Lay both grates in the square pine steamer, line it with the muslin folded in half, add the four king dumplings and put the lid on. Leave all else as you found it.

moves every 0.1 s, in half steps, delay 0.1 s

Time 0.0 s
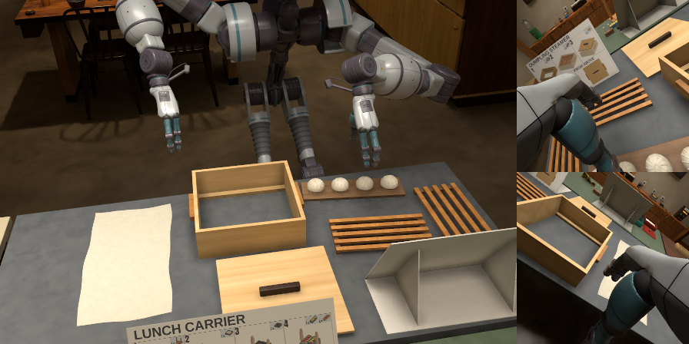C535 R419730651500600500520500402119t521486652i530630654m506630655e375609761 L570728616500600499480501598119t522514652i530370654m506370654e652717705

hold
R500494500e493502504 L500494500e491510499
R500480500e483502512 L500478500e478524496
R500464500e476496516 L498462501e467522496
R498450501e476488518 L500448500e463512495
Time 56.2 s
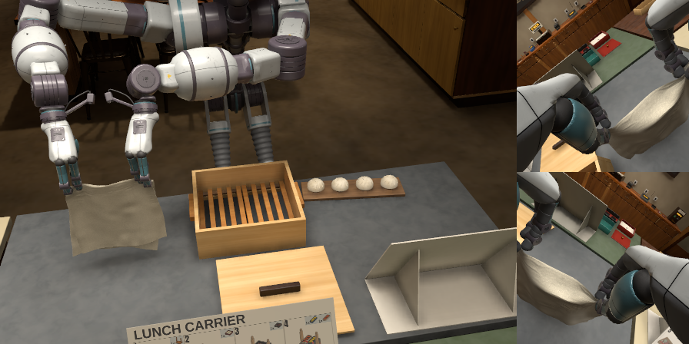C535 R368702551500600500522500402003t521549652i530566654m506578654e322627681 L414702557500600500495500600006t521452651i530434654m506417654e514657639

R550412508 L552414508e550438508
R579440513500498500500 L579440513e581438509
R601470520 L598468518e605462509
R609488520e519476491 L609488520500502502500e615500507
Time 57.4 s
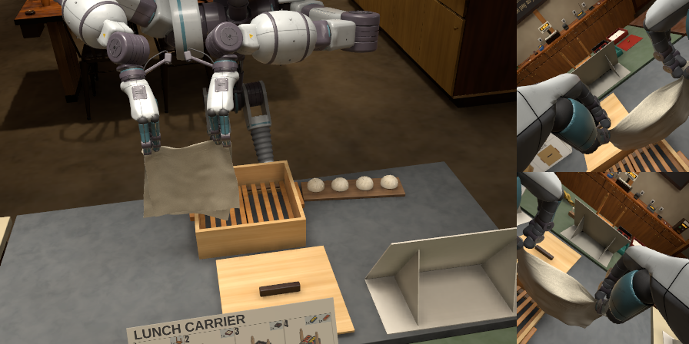C535 R425683562499600500524500403003t521549652i530566654m506578654e346598672 L470683568500600499497501600006t521452651i530434654m506417654e571645650

R607506523500498500500e528520451 L605504521502502500500e589512548
R598504518e526526451 L599504520e583512549
R590504517e529522455 L590504517e573510547
R571502514502498498500e522520464 L571502514
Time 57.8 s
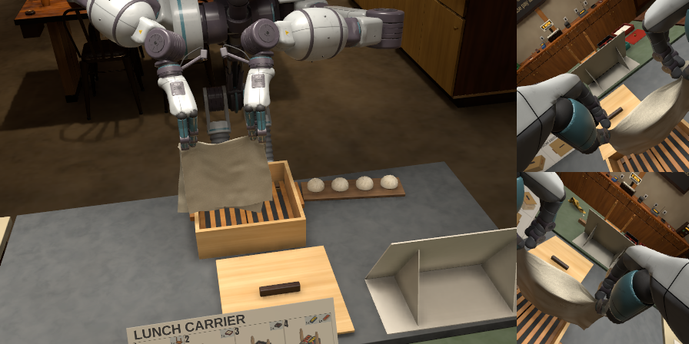C535 R448684567499600499525500403003t521549652i530566654m506578654e355599663 L493684573499600500498500600006t521452651i530434654m506417654e590648660

R548500510e514520473 L550500510
R523500504e504516485 L523500506
R504500501e499508494
Re498502498
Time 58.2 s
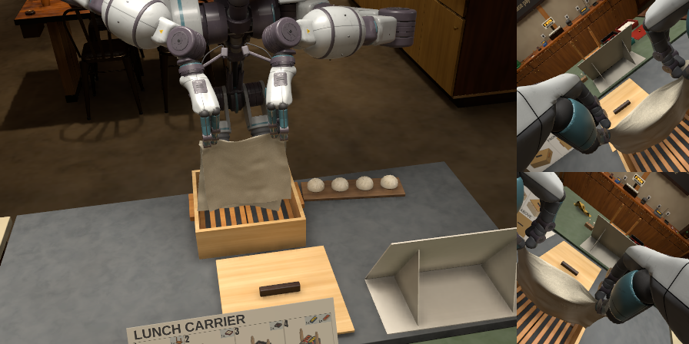C535 R460684569500600500526500403003t521549652i530566654m506578654e359603657 L505684575499600500498500600006t521452651i530434654m506417654e599649666

hold
hold
hold
hold
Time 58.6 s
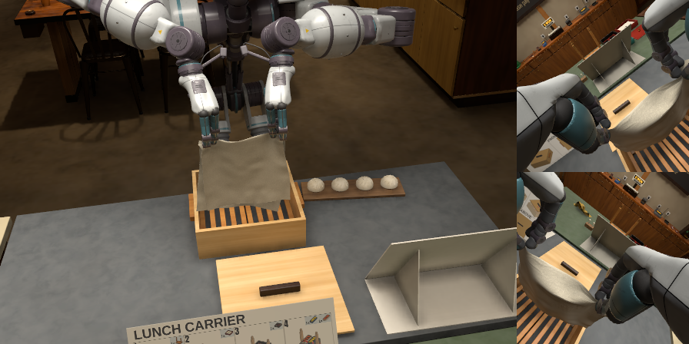C535 R459684569500600500526500403003t521549652i530566654m506578654e358603657 L504684575500600500498500600006t521452651i530434654m506417654e599649666

hold
hold
hold
hold
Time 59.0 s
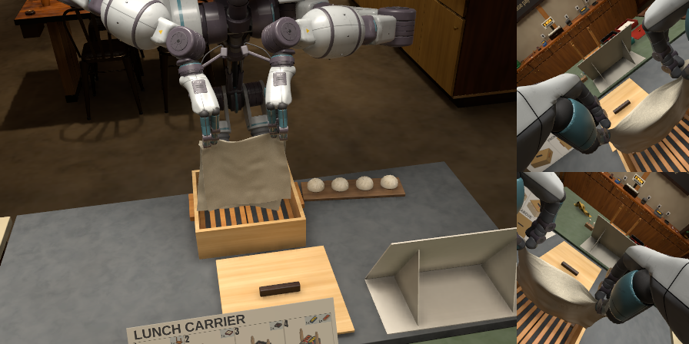C535 R459684569500600500526500403003t521549652i530566654m506578654e358603657 L504684575500600500498500600006t521452651i530434654m506417654e599649666

hold
hold
hold
R504520497 L506518497500502500500
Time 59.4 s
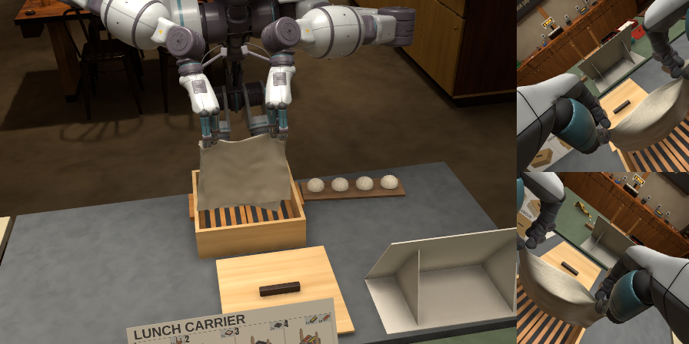C535 R459684569500600500526500403003t521549652i530566654m506578654e358603657 L504684575500600500498500600006t521452651i530434654m506417654e599649666

R508540497498498500500 L512538496500504500500
R513556494e506526477 L515554493500504500500
R514558488500496500500e499548468 L514556489500504500500
R510558484e499550468 L510556484500504500500
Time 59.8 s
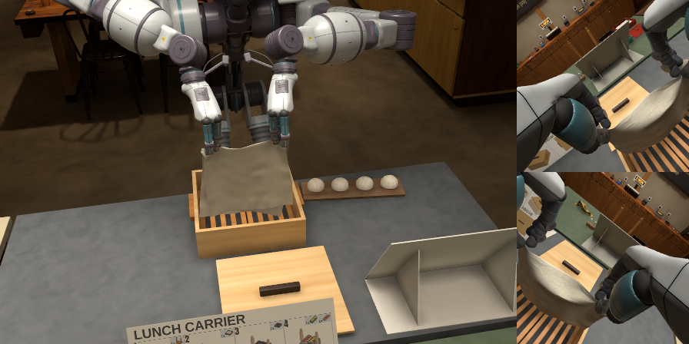C535 R461691569500600499527499404003t521549652i530566654m506578654e359605654 L506691575500600500500500600006t521452651i530434654m506417654e600653667

R503554479500498500500e506536473 L503556479500504500500
R503552479500496500500 L501554480
R503552481 L503552481498502500500
R503552491500496500500 L502552489498504500500e502524500
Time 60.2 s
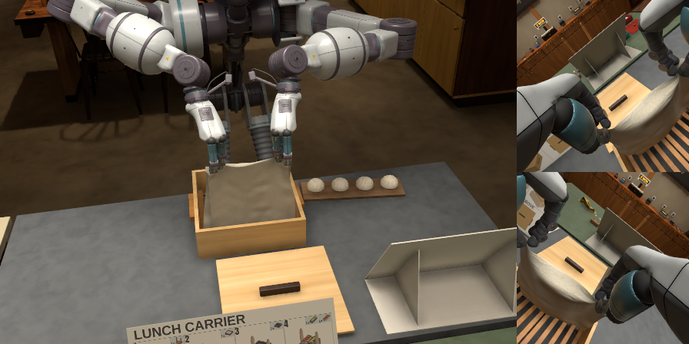C535 R462703564500600500529500404003t521549652i530566654m506578654e361614648 L507703571500600501503499600006t521452651i530434654m506417654e601659666

R501550504 L501550504500504500500e505520503
R496542523498498498500 L498544523e512518510
R494536537498498498500 L494536537500502500500
R492540550502498500500 L492540550502504500500
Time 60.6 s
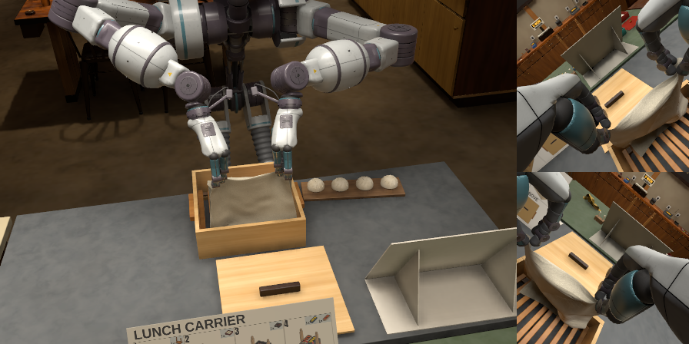C535 R462714565500600500531500405003t521549652i530566654m506578654e361618645 L508713571500600500505500600006t521452651i530434654m506417654e602664667

R492544552504498501500 L492544552504504499500
R492550550507496503500 L492548552506502499500
R492552548509496503500 L490552550508502501500e510518509
R492552548509498503500 L492554550508502501500e510516509
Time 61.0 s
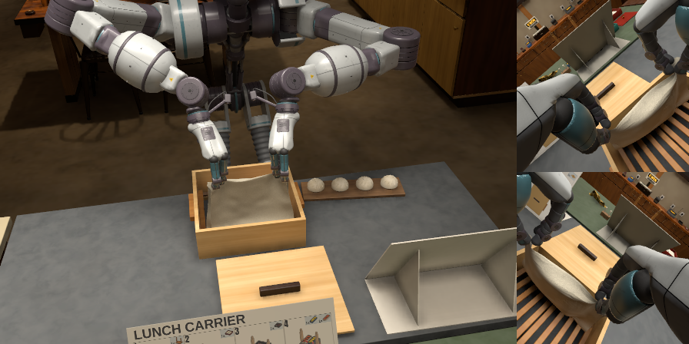C535 R461723576499600502533502406003t521549652i530566654m506578654e357621646 L506722582500600502507498600006t521452651i530434654m506417654e605669670

R490552550509498503500 L490550550508502499500
R492550550509498503500 L490548552510502498500
R492550550509498503500 L490550552510502500500
R492552550509498503500 L490552550508502501500
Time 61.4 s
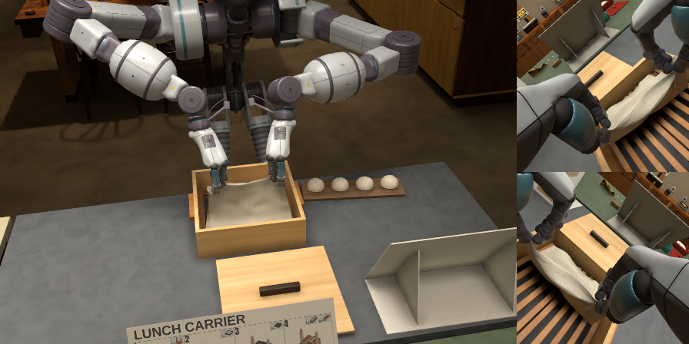C535 R459734586497600508535508407003t521549652i530566654m506578654e355625645 L504734593501600508508492599006t521452651i530434654m506417654e607673671

R492552548509498503500 L490552550508502499500e503520506
R492550550509498503500 L492552550510502498500e503518506
R490550550509498505500 L492550550510504498500e503520506
R490552550509498505500 L490552552508504499500e503524506
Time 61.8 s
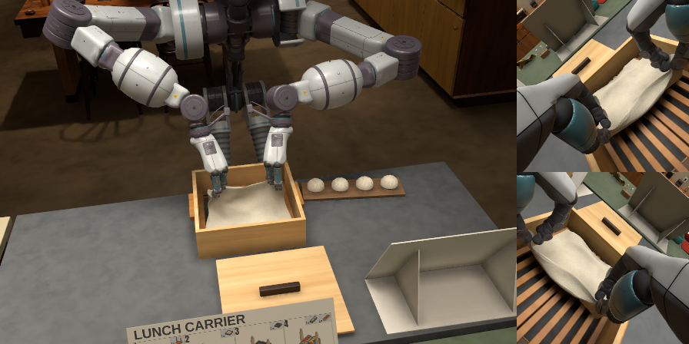C535 R457745597495599513536514408003t521549652i530566654m506578654e355629644 L502745604502599514510486598006t521452651i530434654m506417654e608678673

R492552548507498503500 L490550552508502501500e501524506
R492552550507496503500 L492550550508502501500
R492548548507496503500 L492550548508502499500
R493542542507498503500 L493542542508502499500
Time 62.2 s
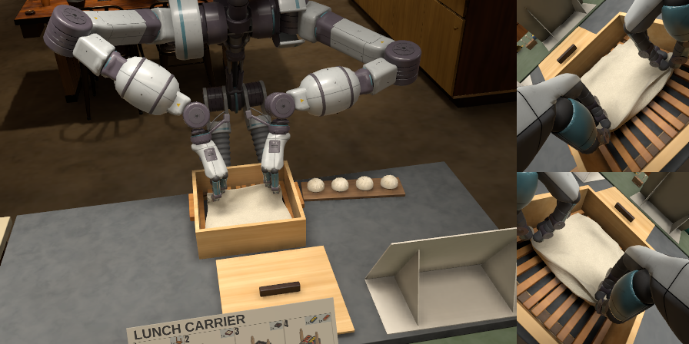C535 R455757608492598518537520409003t521549652i530566654m506578654e355634642 L500756616502598520512480597006t521452651i530434654m506417654e609684675

R495530529506500501500 L493530532
R496516515 L497516517504500499500
R499506504 L499506506502500500500
Ri500494498
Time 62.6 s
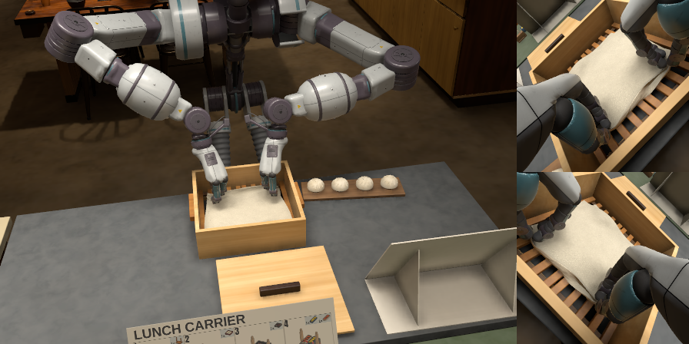C535 R454763615491597522538524411003t521549652i530566654m506578653e355637641 L499763623503597524512476596006t521452651i530434654m506417654e608688675

hold
Lm500501500
Rt501501499i500499499 Lt501500500i500499500
Rt500493500i500508500m500502501 Lt500507501i500491500m500502500
Rt500488501i500514500m500503501 Lt500511502i500486501m500502501
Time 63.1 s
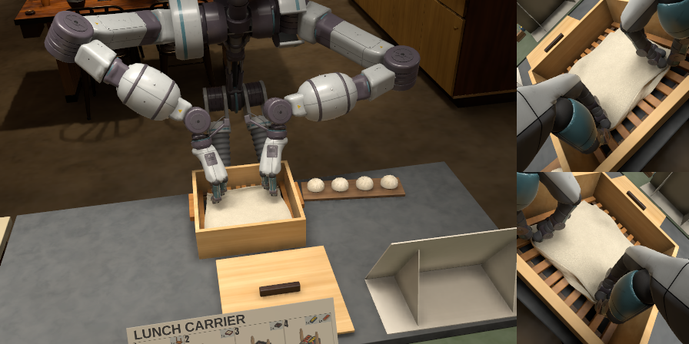C535 R454763615491597522538524411003t521548652i530566654m506578653e355637641 L499763623503597524513476596006t521453652i530434654m506418654e608688675

Rt500488501i500514501 Lt500511502i500487501
Lt500507501
Rm500503502
Ri500504501m500503502
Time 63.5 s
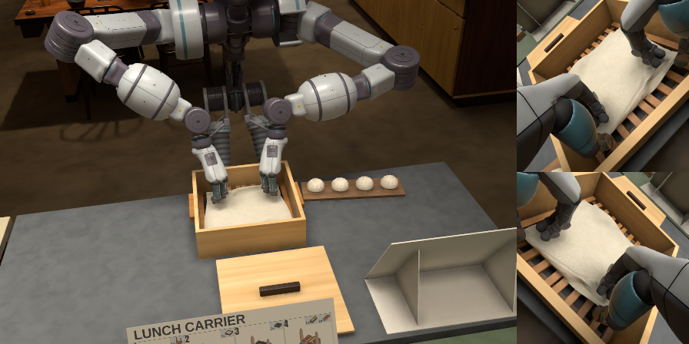C535 R454763615491597522538524411022t521536653i530578654m506579654e355637641 L499763623503597524513476596023t521464653i530420655m506420655e608688675

R500498498 L500498498
R499484494498500500500m500503501e489496508 L501482494
R498464488i500503500m500503501 L502460489498500500500e501472496
R500440478496500499500i500500499m500501500 L502436477496500501500e503458495
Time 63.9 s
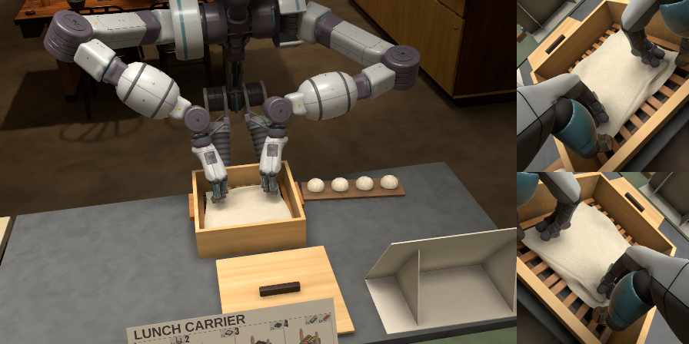C535 R454761614491597521538523410025t521536653i530581655m506582655e354637642 L499760622503597524513476596024t521464653i530420655m506420655e609687675

R504422463493500497500m500499499 L504420463492500501500e501456496
R508426448491500497500i500498500 L508428448490500502500e499464494
R510438436491500495500 L510440438488500502500e499470494
R507456442491500495500m500499500 L509458444490500502500
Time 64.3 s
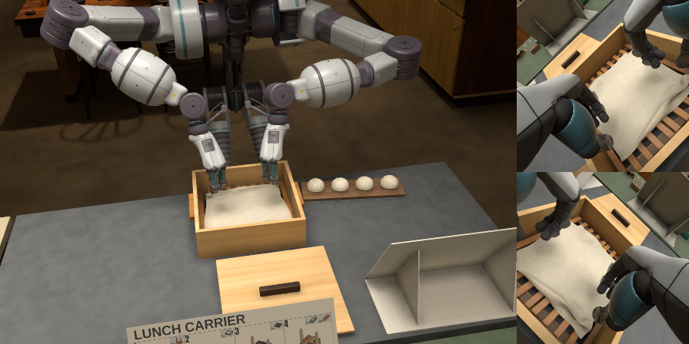C535 R455746605493598516538518409025t521535653i530581654m506581654e352629646 L500745613502598518513482598024t521464653i530420655m506420655e609679674

R505468459493500497500 L505472459
R503484481 L503486479496500499500
R501496496
L500500502
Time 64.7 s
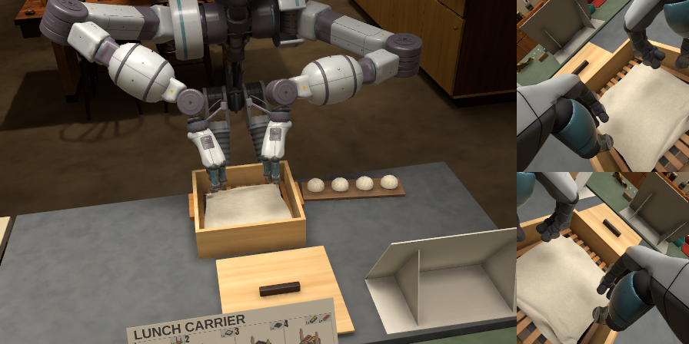C535 R456740598494599513538514409024t521535653i530580655m506580654e352626647 L501740605502599514513486598024t521464653i530420655m506420655e609676673

R500500500
R498498500 L502500502t500501500i500499500m500499500
R496484499 L516500512498502500500t500505500i500495500m500495500
R492466499 L535500525496506501500t500508500i500492500m500492500
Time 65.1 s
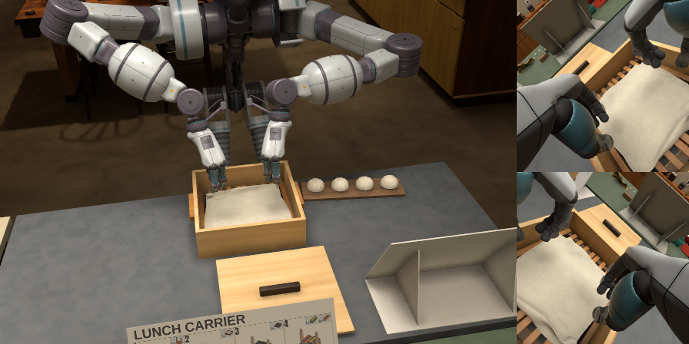C535 R455740598494599513538514409024t521535653i530580655m506580654e352626647 L501740606502599513513487598025t521465653i530419655m506419655e609676673

R473444496498500498500 L555500539494510503500t500511500i500490500m500490500
R450434492 L571500551492512503500t500511500i500489500m500489500e569498586
R423450487496500499500e426508565 L581500560492514501500t500511500i500489500m500489500e576492603
R402474482494500499500e415532571 L584502563492514501500t500511500i500489500m500489500e576494615
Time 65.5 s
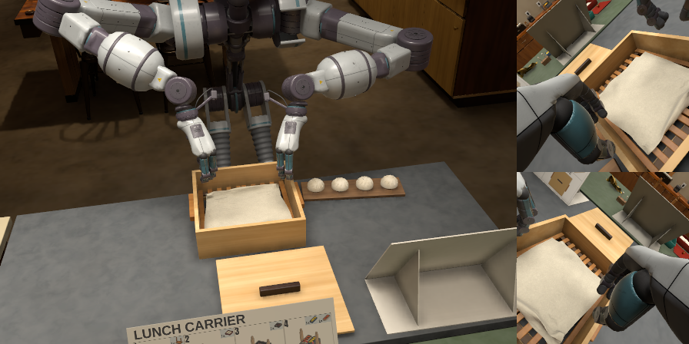C535 R448728596495599511539512409024t521535653i530580655m506580654e345623655 L514740614502600508521492598049t521477653i530407655m506407655e620676686

R389496480496500499500 L583516561492514503500t500509500i500492500m500492500e571502624
R389498478495500497500 L580528556492514503500
R391502480494500499500 L567548548494510503500
R391500478494500499500 L548560535496508503500m500499500
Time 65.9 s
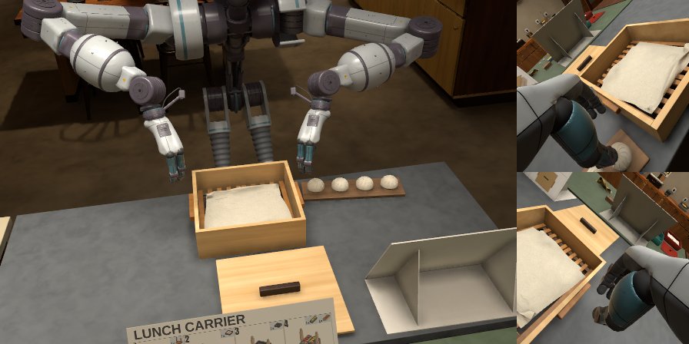C535 R424726592498600507539507408024t521535653i530580655m506580654e326632671 L532744627500600501531499595068t521487653i530398655m506398655e635676712

R391502476496500499500 L525558518
R391502476496500499500 L509546503
R395502479494500499500 L500526498
R406502481494500499500
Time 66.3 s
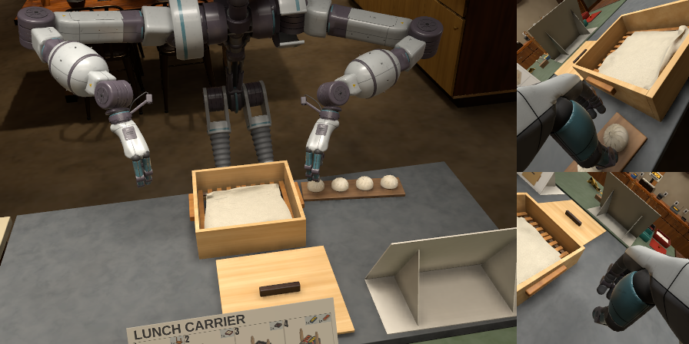C535 R401726587499600503539503408024t521535653i530580655m506580654e313646688 L536755630499600500533500594070t521487653i530398655m506397655e638681722

R429500486
R450498490498500500500
R477500496
R493502497
